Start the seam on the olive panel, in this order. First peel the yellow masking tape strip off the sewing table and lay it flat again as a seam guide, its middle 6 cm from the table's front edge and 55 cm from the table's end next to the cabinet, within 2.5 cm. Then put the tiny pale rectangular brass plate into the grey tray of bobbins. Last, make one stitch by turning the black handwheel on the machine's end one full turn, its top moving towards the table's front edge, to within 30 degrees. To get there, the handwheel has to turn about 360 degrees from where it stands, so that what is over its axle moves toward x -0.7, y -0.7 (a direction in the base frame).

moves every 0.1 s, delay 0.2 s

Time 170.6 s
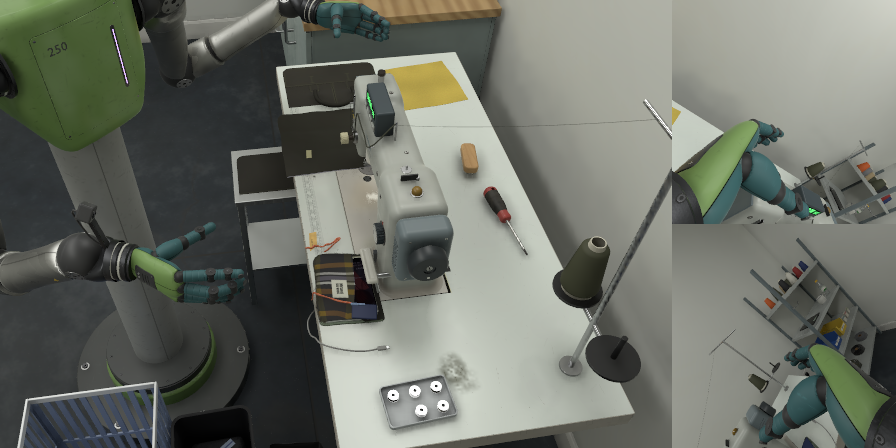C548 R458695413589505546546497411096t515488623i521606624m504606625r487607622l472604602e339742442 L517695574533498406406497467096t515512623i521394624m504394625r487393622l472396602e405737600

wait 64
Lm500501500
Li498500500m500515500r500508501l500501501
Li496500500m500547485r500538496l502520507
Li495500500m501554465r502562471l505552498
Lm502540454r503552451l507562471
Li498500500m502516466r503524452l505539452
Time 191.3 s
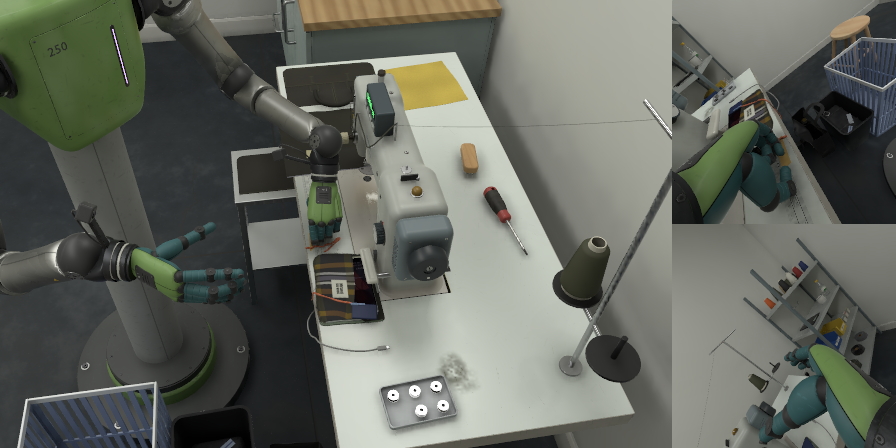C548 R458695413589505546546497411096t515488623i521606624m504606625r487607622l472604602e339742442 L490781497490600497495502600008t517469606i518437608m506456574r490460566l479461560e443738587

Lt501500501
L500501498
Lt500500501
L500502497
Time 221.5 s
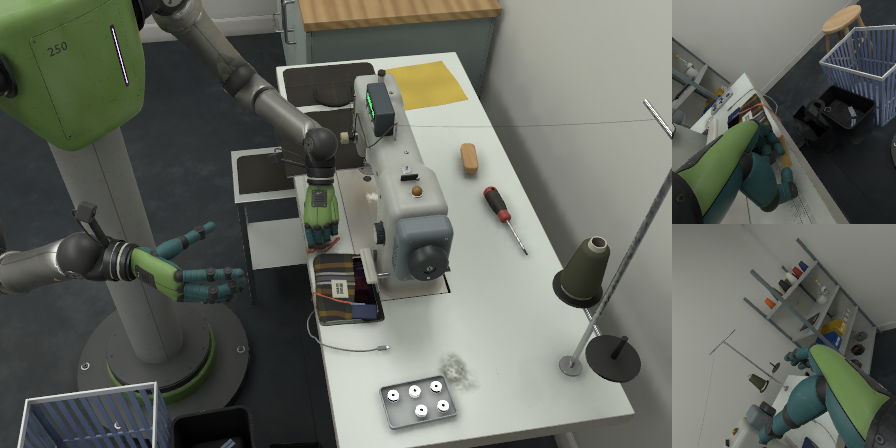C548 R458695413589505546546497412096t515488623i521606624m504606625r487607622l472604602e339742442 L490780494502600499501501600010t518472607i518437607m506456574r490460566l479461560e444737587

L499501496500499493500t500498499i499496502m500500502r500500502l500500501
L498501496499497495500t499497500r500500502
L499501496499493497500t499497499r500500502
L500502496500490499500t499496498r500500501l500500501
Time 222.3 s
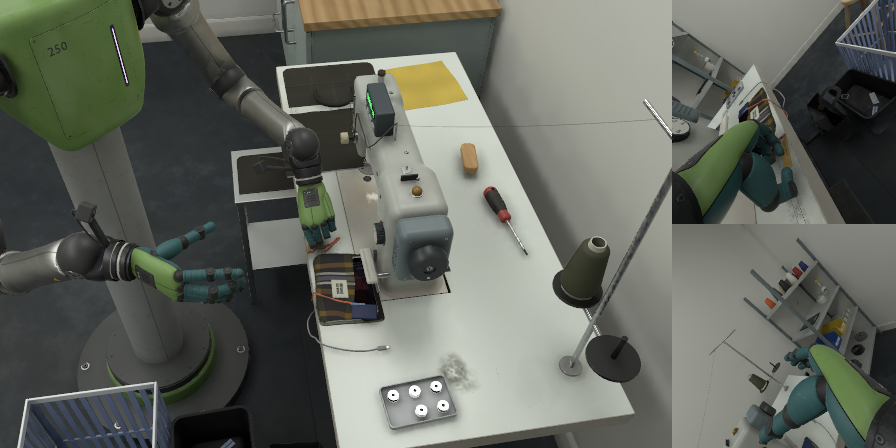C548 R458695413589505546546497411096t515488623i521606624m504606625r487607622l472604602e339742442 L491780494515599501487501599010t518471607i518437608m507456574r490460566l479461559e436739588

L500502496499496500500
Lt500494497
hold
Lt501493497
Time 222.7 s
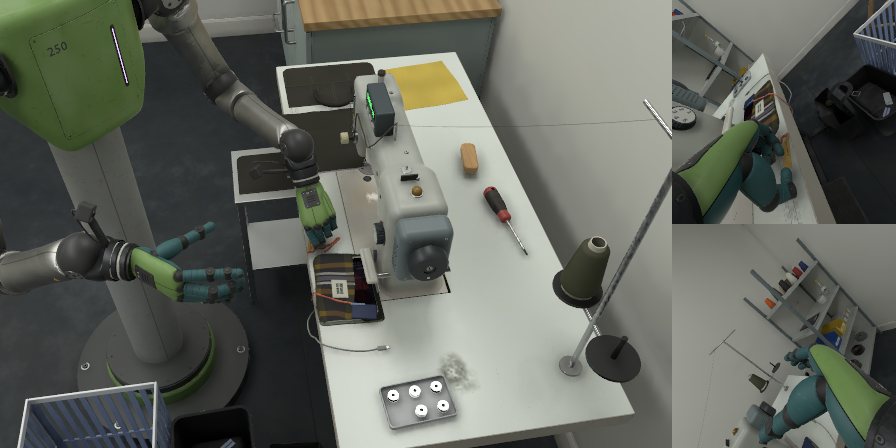C548 R458695413589505546546497411096t515488623i521606624m504606625r487607622l472604602e339742442 L491780494514599502476502597010t517471607i518437607m507456574r490460566l479461559e433741586

hold
Lt501492496
hold
Li500499501
L500502496500498500500t502491496
L501502497500495500500
L501503497500492500500t502490496
L500503497500491500500i499499502
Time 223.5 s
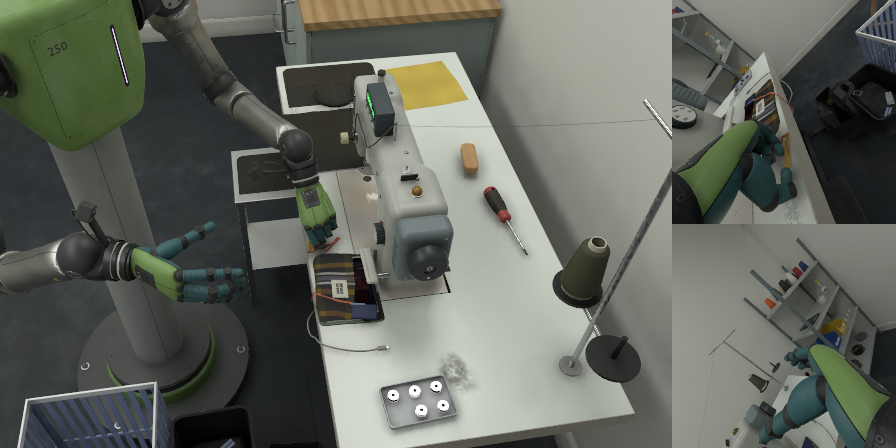C548 R458695413589505546546497411096t515488623i521606624m504606625r487607622l472604602e339742442 L491780494515599502474502597010t517471607i518437607m507456574r490460566l479461559e432741585

L500503497500491500500
L501503497500492500500
L501504497500494500500t502492497
hold
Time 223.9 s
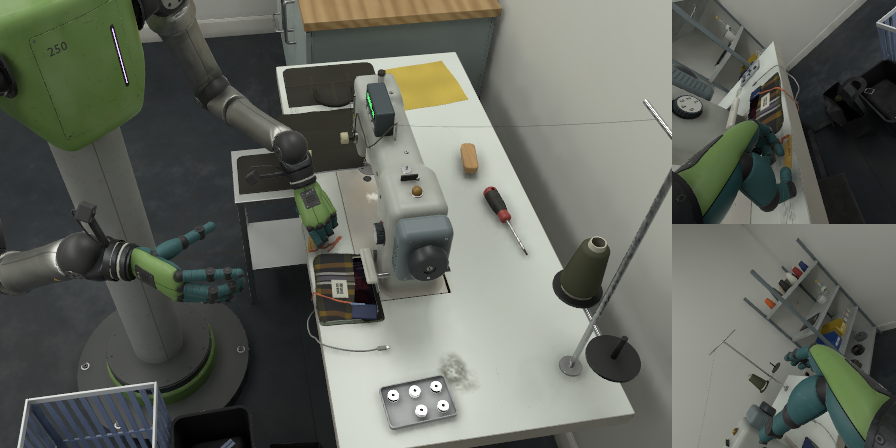C548 R458695413589505546546497411096t515488623i521606624m504606625r487607622l472604602e339742442 L491780495514599504463502593008t517470607i518438607m507456574r490460566l479461559e428743583

Li499497502
hold
Lt503492497
hold
Li499497503
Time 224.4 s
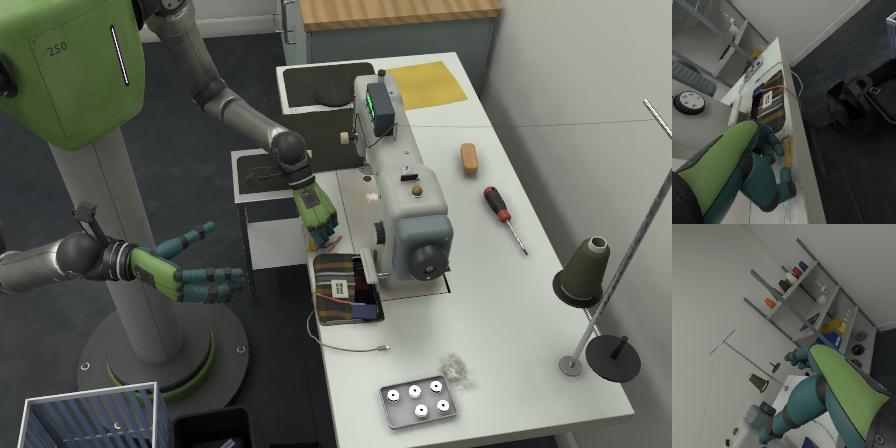C548 R458695413589505546546497412096t515488623i521606624m504606625r487607622l472604602e339742442 L492780495514599504459502591008t517470607i518438607m507456574r490460566l479461559e426744582

Li499496503
Lt503492497
L500504497
hold
hold
Li499495503
Lt504492497
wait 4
Li498495503
hold
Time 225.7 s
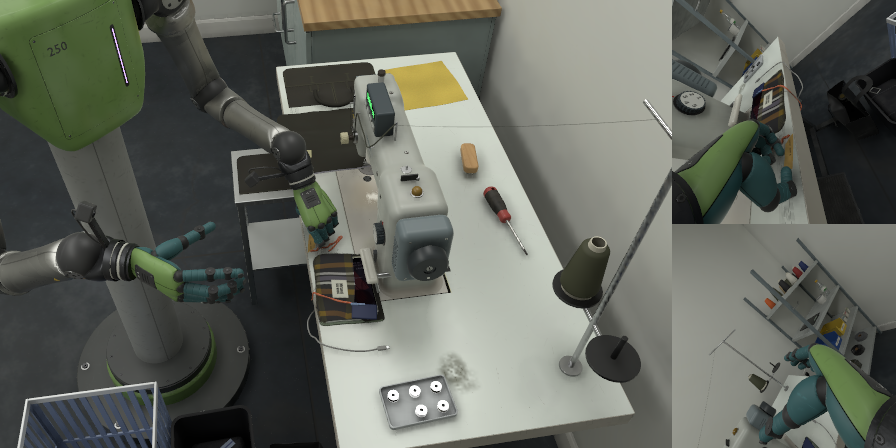C548 R458695413589505546546497411096t515488623i521606624m504606625r487607622l472604602e339742442 L492780495514599504459502591008t517470607i518437607m507456574r490460566l479461559e426744582

hold
Li498494503
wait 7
Lt503491497
hold
hold
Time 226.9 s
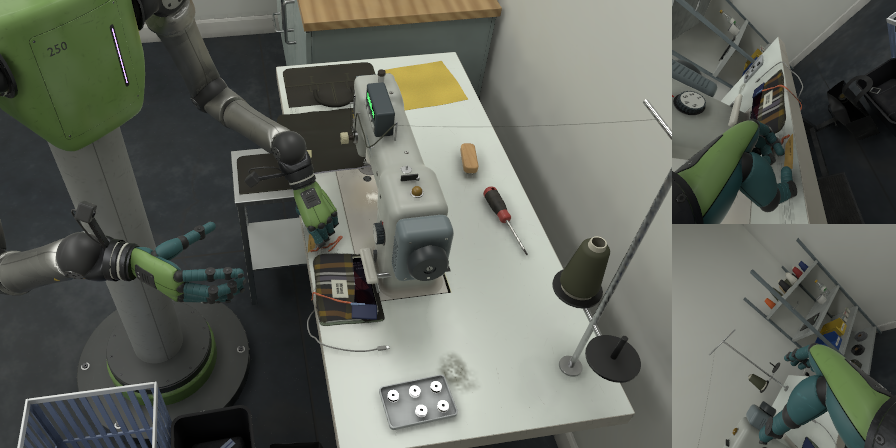C548 R458695413589505546546497411096t515488623i521606624m504606625r487607622l472604602e339742442 L492780495514599504459502591009t518470607i518437608m507456574r490460566l479461559e426744582

hold
Li499495504
hold
hold
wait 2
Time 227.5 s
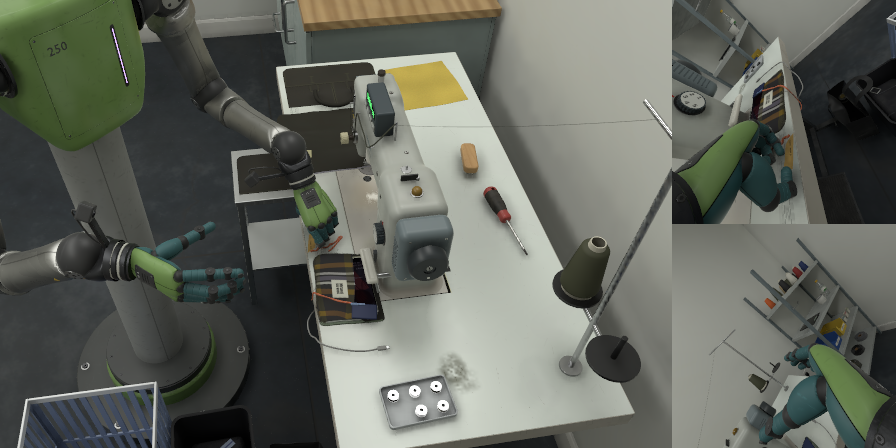C548 R458695413589505546546497411096t515488623i521606624m504606625r487607622l472604602e339742442 L492780495514599504459502591009t518470607i518437608m507456574r490460566l479461559e426744582

hold
hold
hold
hold
Li498495503
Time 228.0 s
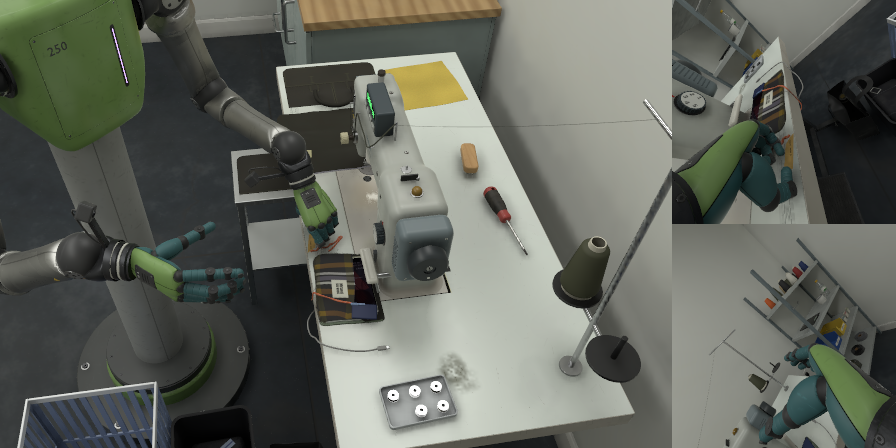C548 R458695413589505546546497411096t515488623i521606624m504606625r487607622l472604602e339742442 L492780495514599504459503591009t518470607i518437608m507456574r490460566l479461559e426744582

L499504497501499502500
L500504497501499505500
L500504497500501507500
L500504497500504507500e510499496
